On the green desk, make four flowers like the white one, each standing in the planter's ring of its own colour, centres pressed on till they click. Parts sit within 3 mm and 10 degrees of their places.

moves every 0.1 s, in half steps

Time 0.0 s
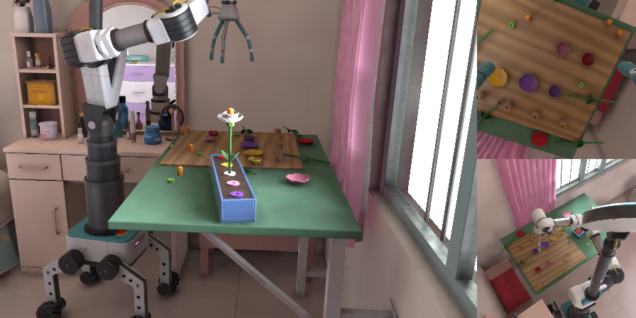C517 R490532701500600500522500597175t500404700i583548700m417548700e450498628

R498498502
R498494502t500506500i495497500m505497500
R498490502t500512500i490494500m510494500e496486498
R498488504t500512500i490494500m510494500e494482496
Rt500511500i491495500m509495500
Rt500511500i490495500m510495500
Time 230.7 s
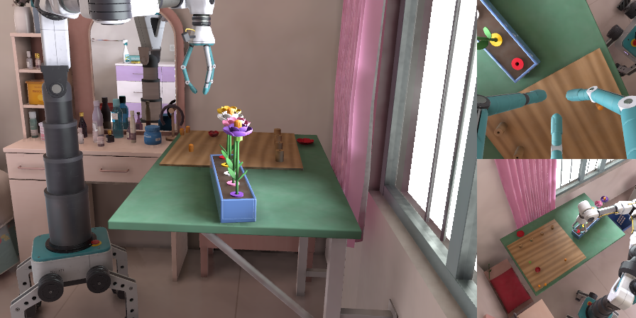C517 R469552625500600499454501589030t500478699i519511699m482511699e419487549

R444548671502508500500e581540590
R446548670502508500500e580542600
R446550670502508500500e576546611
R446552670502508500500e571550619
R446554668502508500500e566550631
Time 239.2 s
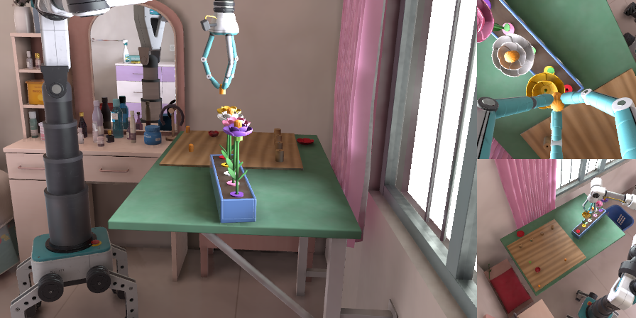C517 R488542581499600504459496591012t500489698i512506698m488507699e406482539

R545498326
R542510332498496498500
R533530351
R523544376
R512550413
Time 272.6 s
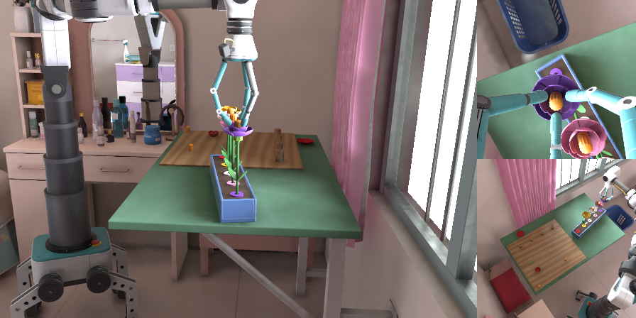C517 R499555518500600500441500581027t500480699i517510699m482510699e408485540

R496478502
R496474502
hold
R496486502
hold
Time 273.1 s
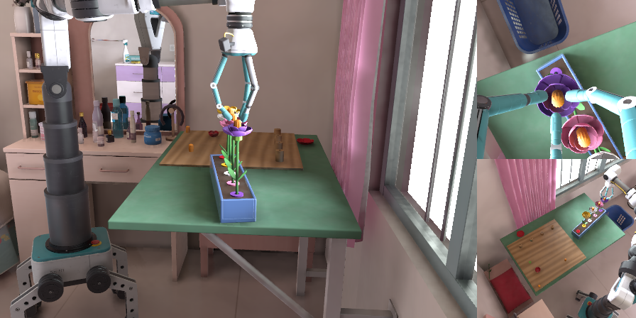C517 R499552518500600500441500581027t500480699i517510699m482510699e408485540

hold
hold
R494502504
R492508507t500502500i498499500m502499500
R492514507t500501500
R492514505t500505499i493496498m507496498
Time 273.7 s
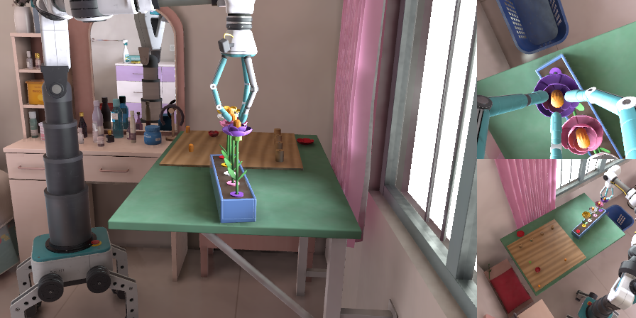C517 R499553518500600500441500581025t500481699i516510699m484509699e408485540

R494510504t500503500i498498500m502499500
R496506502t500503499i497498499m504498499
R496502502t500499501i501501501m499501501
Rt500501500i498499500m502499500
Rt500505499i493496498m507496498
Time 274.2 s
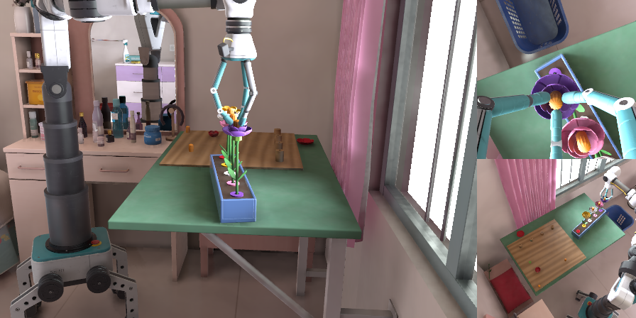C517 R499555518500600500441500581018t500484699i513508699m487507699e407485540

R498498500t500501500i500499500m501500500
Rt500499501i502501501m498502501
R498496498i503502501m497502501
R498496498i502501501
R498496498
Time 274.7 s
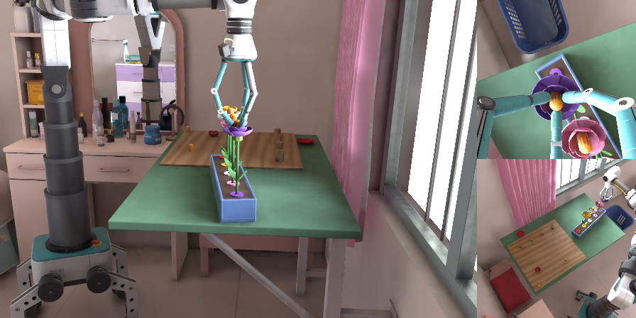C517 R499555518500600500441500581019t500484700i514508699m487508699e408486540

hold
hold
R496496500
hold
hold
hold
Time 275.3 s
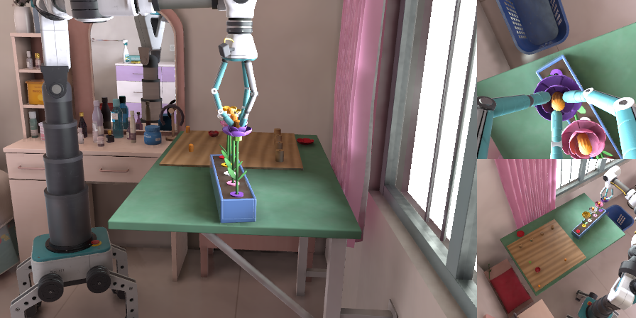C517 R499555518500600500441500581020t500484700i514508700m486508699e408486540

hold
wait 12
R498496502
R498496500
hold
R498496500
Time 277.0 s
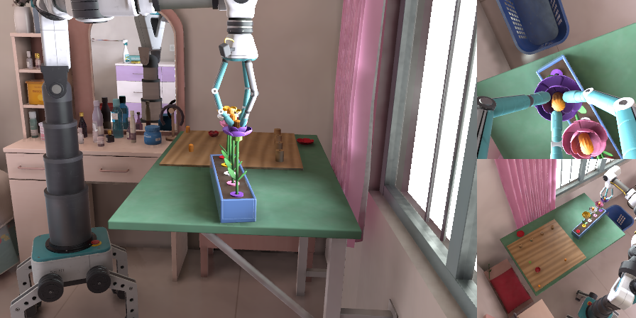C517 R500555517500600500441500581020t500484700i514508700m486508699e409486541

hold
R498496502
R498498502
hold
hold
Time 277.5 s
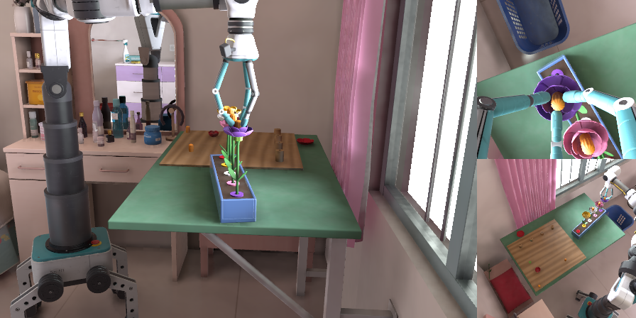C517 R500555517500600500441500581020t500484700i514508700m486508699e409486541

hold
R496496502
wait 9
Rt500497500i502501500m498501500
Rt500495500i504502500m495502500
Rm496502500
hold
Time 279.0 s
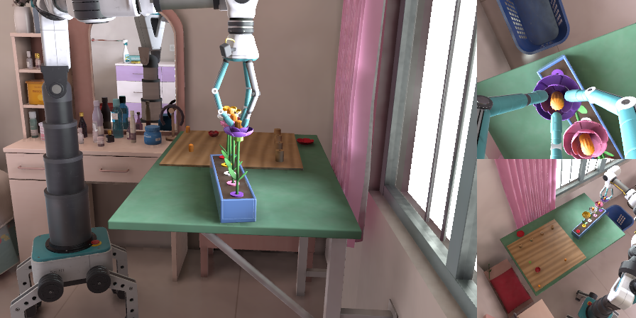C517 R500555517500600500441500581028t500480700i518510700m482510699e409486541

Ri501501500
hold
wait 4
R496496502
R496492502
R496486502
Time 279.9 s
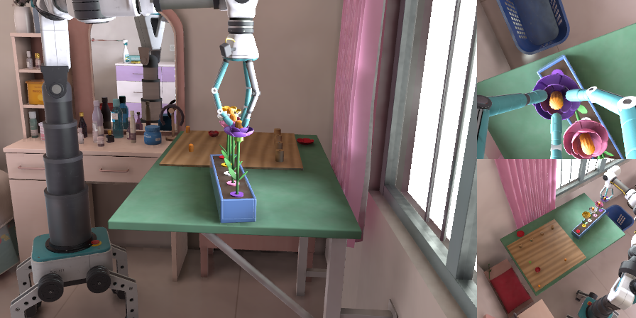C517 R500555517500600500441500581029t500479700i518511700m482510699e409486541

R496480502
R496474502
R496478502
hold
hold
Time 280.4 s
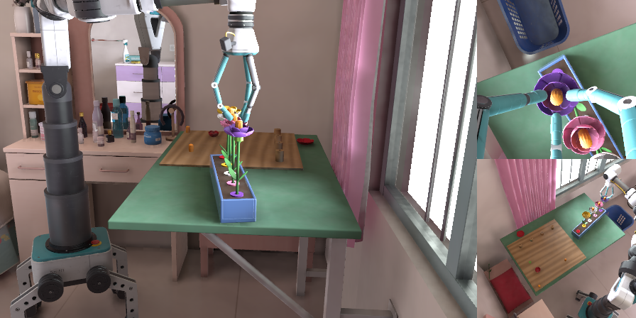C517 R500552517500600500441500581029t500479700i518511700m482510699e410485541

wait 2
R496502502
R496510500502500498500t500503500i497498500m502499500
R496516500t500505500i496497500m504498500
R496516500
R496510502t500505498i494497498m505497498
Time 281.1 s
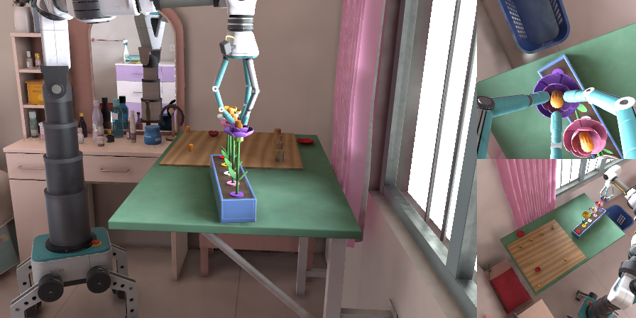C517 R500554517500600501441500581021t500483700i515508700m485509699e409486541

R496506502t500501500i499500500m501499500
hold
Rt500498501
R494498504
hold
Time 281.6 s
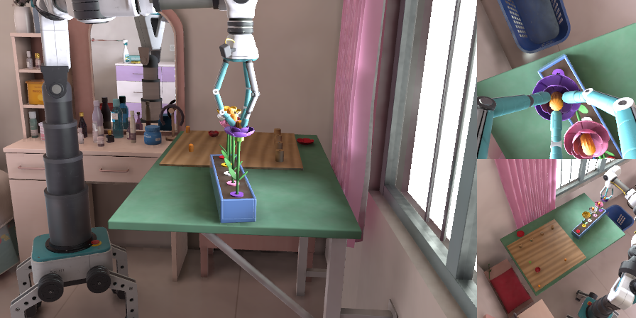C517 R500555517501600501441500581019t500484700i514508700m486508699e409486541

R492496507
hold
hold
R494496504
hold
R494496504
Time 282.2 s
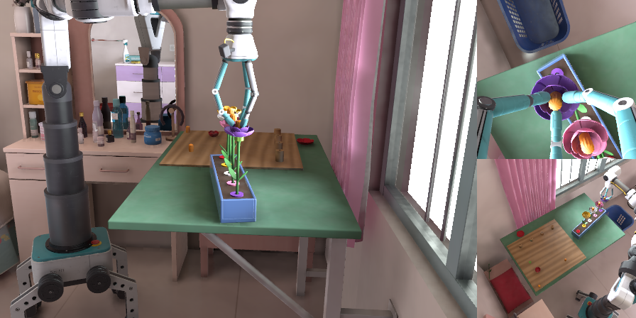C517 R500555517501600501441500581019t500484700i514508700m486508699e408486541

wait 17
R494496502
R492496503
hold
hold
R494496502
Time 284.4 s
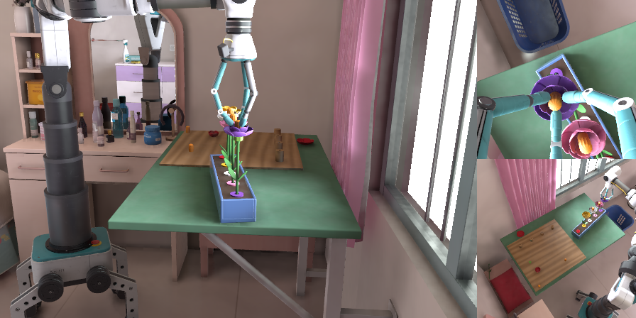C517 R499555518501600501441500581019t500484700i514508700m486508699e408485540

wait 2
R494498502
hold
R496498502
R498496504
R500496504
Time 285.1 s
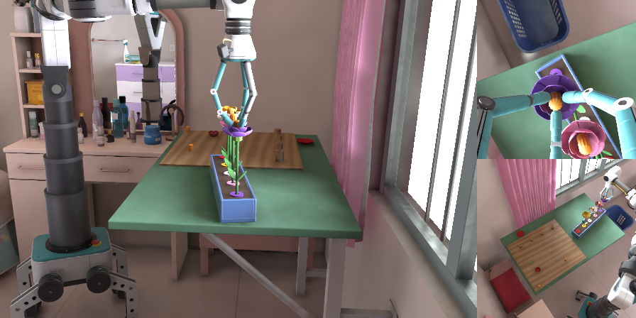C517 R499555518501600501441500581019t500484700i514508700m486508699e407485540

hold
hold
hold
hold
hold
hold
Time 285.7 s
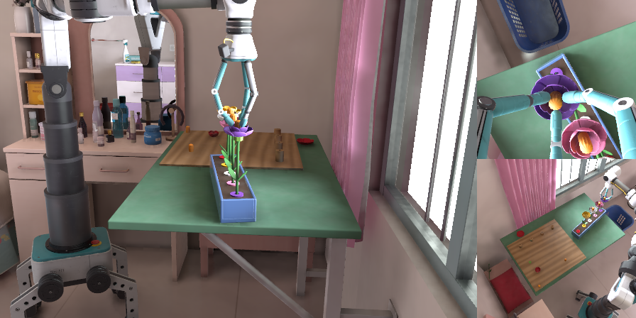C517 R499555518501600501441500581019t500484700i514508700m486508699e408486540

hold
hold
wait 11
R496496500
R498496500
hold
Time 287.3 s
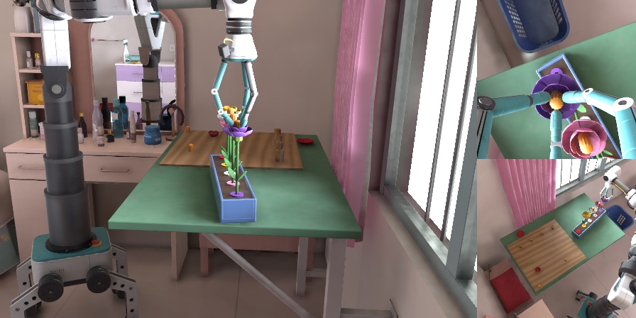C517 R499555518501600501441500581019t500484700i514508700m486508699e408486540

hold
hold
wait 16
R494496504
R492496507
R491496509
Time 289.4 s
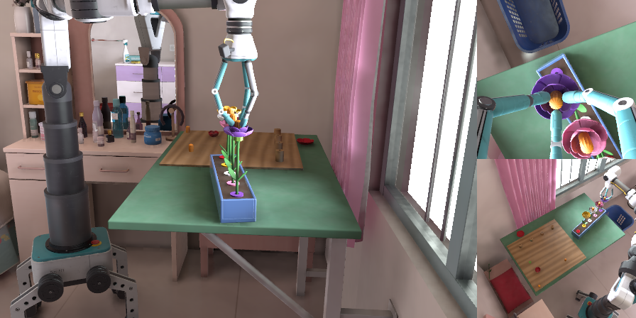C517 R499555518501600501441500581019t500484700i514508700m486508699e408486540

R491496509
R491496509
hold
R492498507
hold
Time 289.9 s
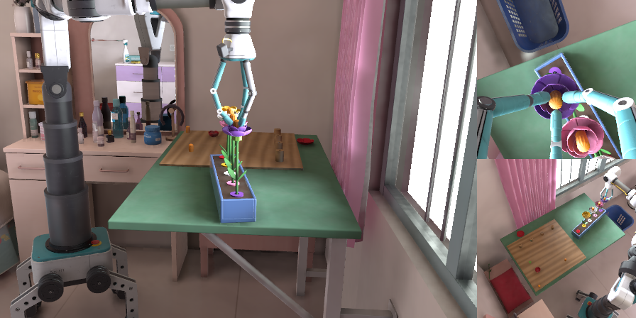C517 R499555519501600501441500581019t500484700i514508700m486508699e407485539

hold
hold
R496496504
hold
hold
R494496504
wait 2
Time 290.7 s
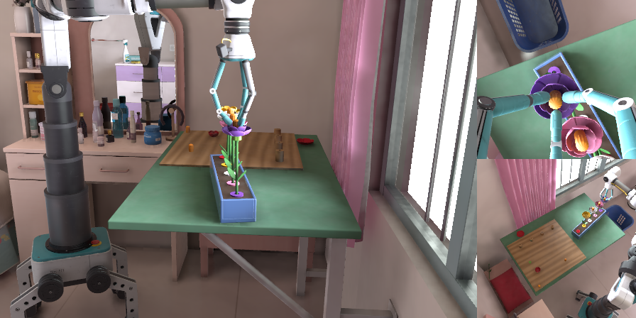C517 R498555519501600501441500581019t500483700i514508700m486508699e406485539

R496496502
hold
Rt500501500
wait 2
R498496500
R500496498
R500496496
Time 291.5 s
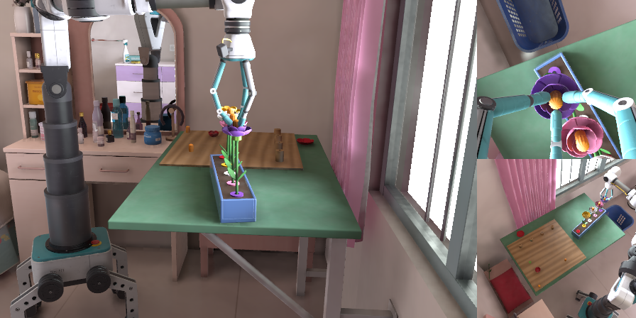C517 R499555519501600501441500581019t500484700i514508700m486508699e406485539

R500496496
R500496496
R500496498
R500496498
R500498498
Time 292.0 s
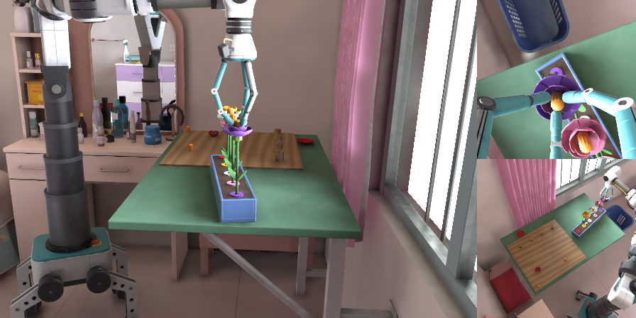C517 R499555518501600501441500581019t500484700i514508700m486508699e408486540

hold
R498496498
R498496500
R498496500
hold
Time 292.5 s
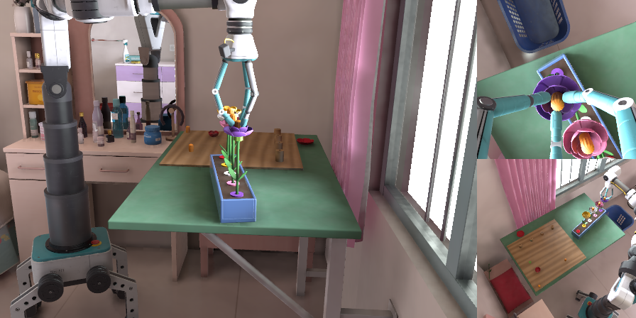C517 R500555517501600501441500581019t500484700i514508700m486508699e408486541

hold
hold
hold
R496496502
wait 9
R494496504
hold
hold
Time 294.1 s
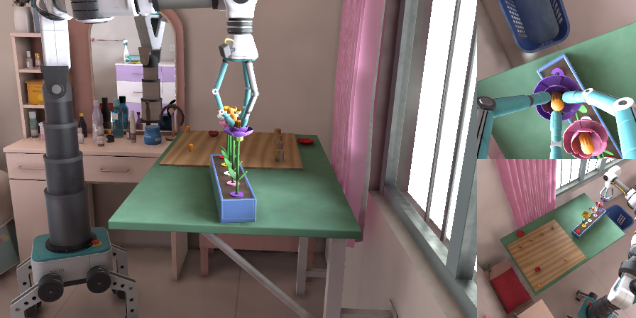C517 R500555517501600501441500581019t500484700i514508700m486508699e408486541

hold
hold
hold
hold
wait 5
Rt500495500i505503500m496503500
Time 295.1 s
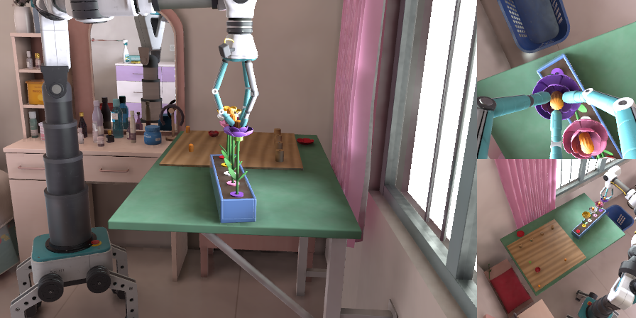C517 R500555517501600501441500581019t500484700i514508700m486508699e408486541

Rt500494500
hold
Rm498501500
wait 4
R496494502
R496490502
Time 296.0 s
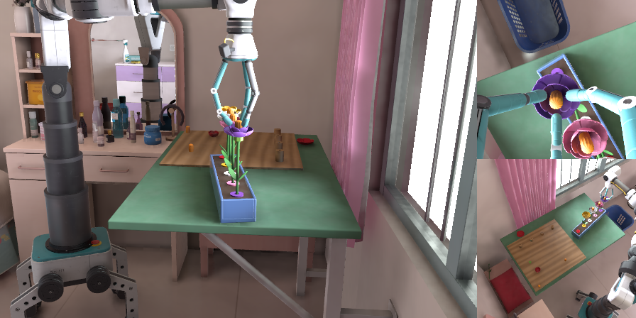C517 R500555517501600501441500581030t500479700i518511700m481511699e408486541

R496484502
R496476502
R494476502
hold
hold
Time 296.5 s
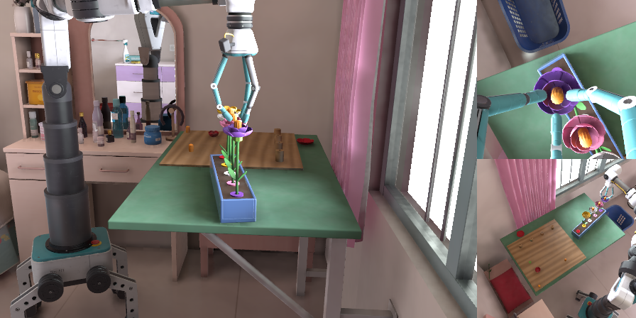C517 R500552518501600501441500581030t500478700i519511700m481511699e408485541

R496494502
hold
hold
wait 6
R492502501498500500500t500506500i496497500m504498500
R490506501498500502500
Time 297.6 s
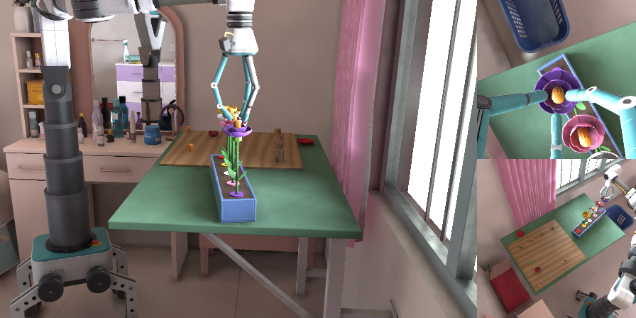C517 R500552517501600500441500581025t500482700i517510700m483510699e409485541

R490512499i496498500m504498500
R492512501t500504499i495498499m504497499
R494510500t500500499i499500500m501499500
R496506502t500499500
Re511500507
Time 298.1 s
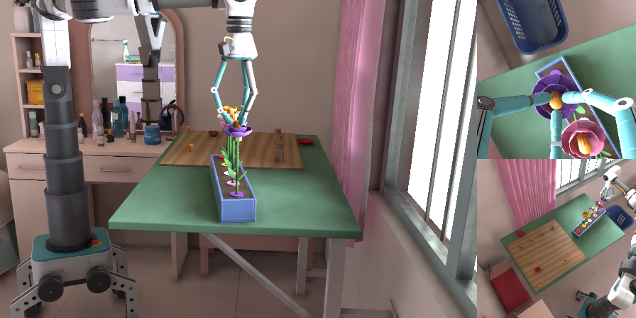C517 R499555517499600500441500581018t500484699i513508699m486508699e408486541

R498500504
R498496506
R498496506
R498496506
R498496506
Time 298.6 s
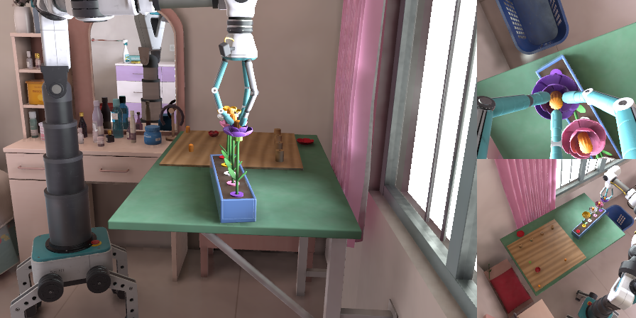C517 R499555518500600500441500581019t500484699i513508699m486508699e409485541

hold
hold
R496496504
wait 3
R496498500
hold
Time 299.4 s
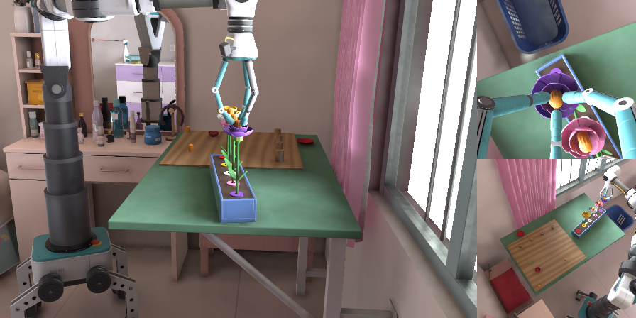C517 R500555518500600500441500581019t500484699i513508699m486508699e409485541

hold
R494496500
hold
hold
R496496502
hold
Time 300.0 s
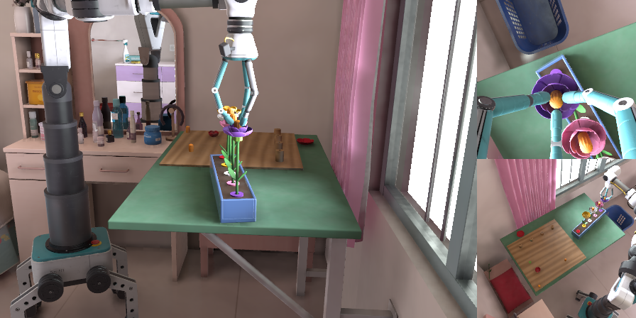C517 R499555518500600500441500581019t500484699i513508699m486508699e409485541

hold
hold
hold
hold
hold
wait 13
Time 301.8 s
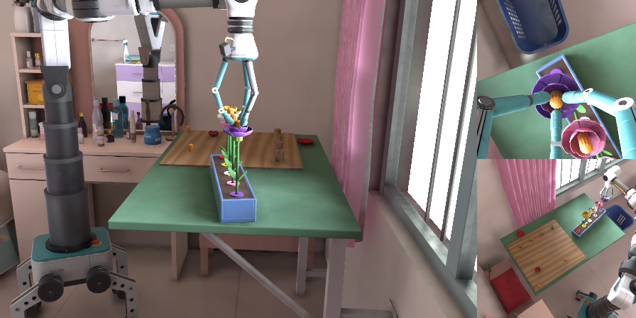C517 R500555518500600500441500581019t500484699i513508699m486508699e409485541

R496496500
hold
hold
hold
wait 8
Rt500497500i503501500m497502500
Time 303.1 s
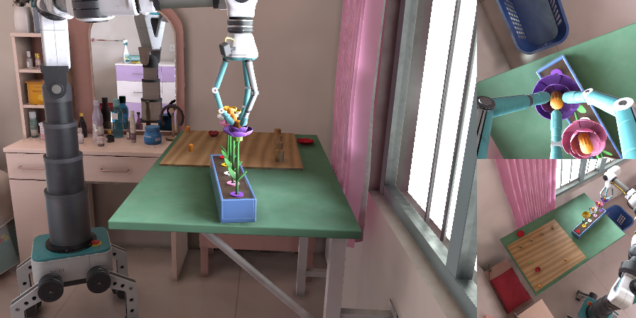C517 R500555517500600500441500581019t500484699i513508699m486508699e409485541

hold
Rt500498500
hold
hold
hold
hold
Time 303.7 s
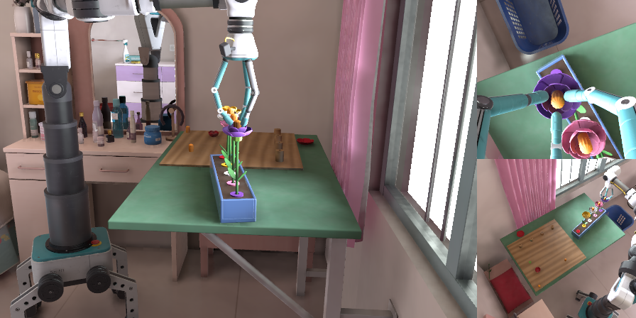C517 R500555517500600500441500581025t500481700i516509699m483510699e409485541

R496494502
R496490502
R496486502
R496484502
R496482502
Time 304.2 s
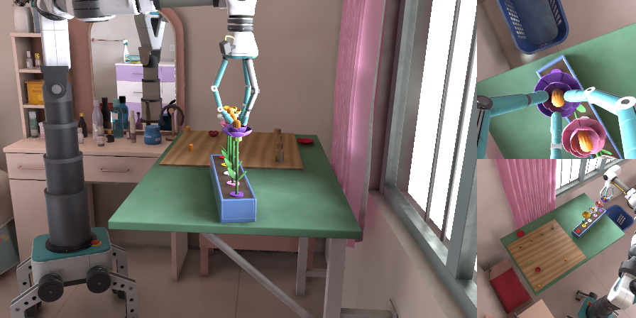C517 R500554517500600500441500581025t500481700i516509699m483510699e409485541

R496482502
hold
R496490504
hold
hold
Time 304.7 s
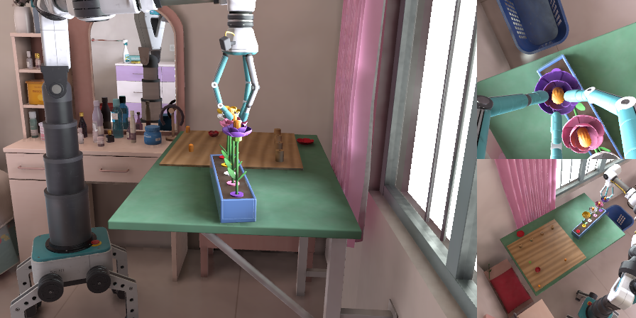C517 R500552517500600500441500581025t500481700i516509699m483510699e409485541

hold
R492500501500500498500t500503500i498499500m502499500
R490504499t500503499i496498499m503498499
R490510499t500507498i491495497m509495497
R492514501t500501500i499500500m500500501
R494512502t500503499i497498499m503498499
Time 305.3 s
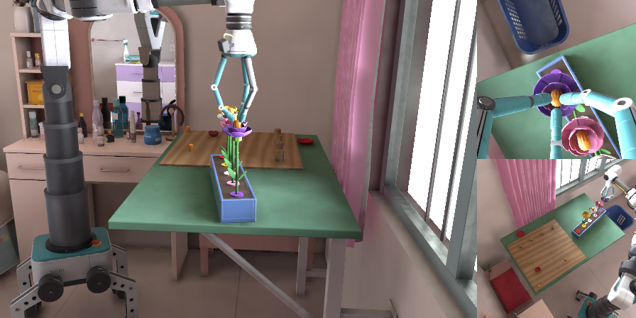C517 R499553517500600500441500581012t500487698i510506698m489506698e408485540

R496510502t500497501i504502502m497502502
R496504502t500498501
R498502502i503502501
R500498504
R500496504
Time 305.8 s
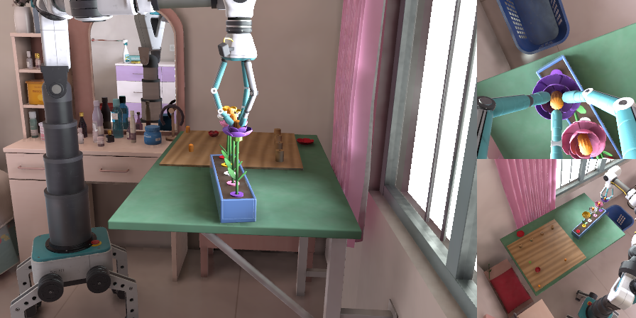C517 R499555517500600500441500581019t500484700i514508699m487508699e408485540

hold
R498496502
R498496500
hold
R498496500
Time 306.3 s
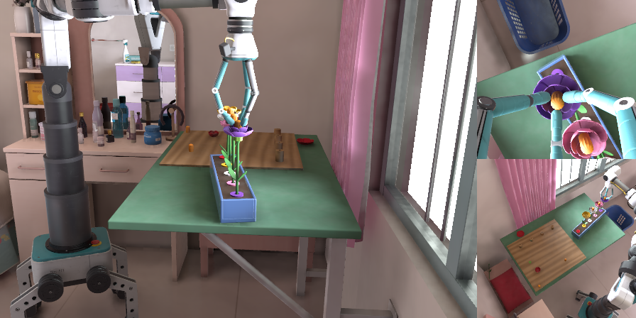C517 R500555517500600500441500581019t500484700i514508699m487508699e409485541

hold
hold
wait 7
Rt500497500i502501500m497502500
hold
hold
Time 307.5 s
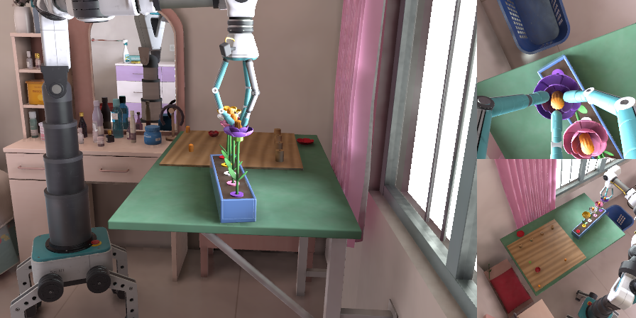C517 R500555517500600500441500581023t500482700i516509699m484509700e409485541

Rm499500500
hold
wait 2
R496494502
R496490502
R496486502
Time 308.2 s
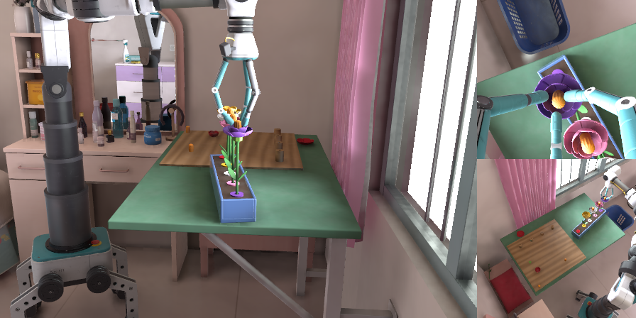C517 R500555517500600500441500581025t500481700i516509699m484509700e409485541

R494484502
R494482502
R496482502
R496484502
hold
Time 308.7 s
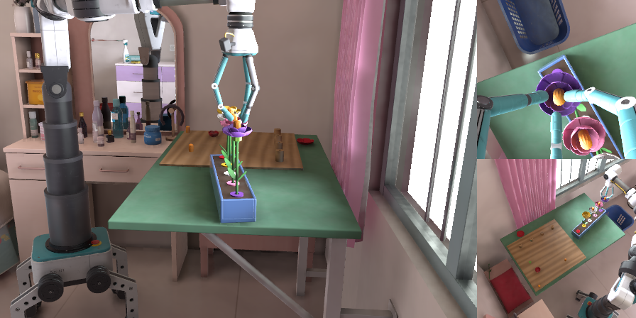C517 R500552517500600500441500581025t500481700i516509699m484509700e409485541

hold
hold
hold
R492500503t500502499i498499499m502499499
R490504503t500506498i493496498m508496498
R490510503t500501500i499499500m501499500
